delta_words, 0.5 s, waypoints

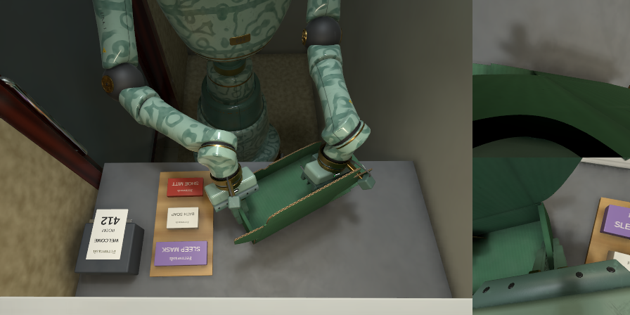R -3 707 181, 23 87 -44, -88 0 -47, 9. L 184 704 230, -11 93 -34, -86 -26 -43, 0. Base. Camera 1597, -2 90 44, 100 2 0

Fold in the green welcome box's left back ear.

R right 1 down 3 away 1 tipaway 0 close 9 L up 49 away 56 tipaway 6 tipleft 1 B500500500
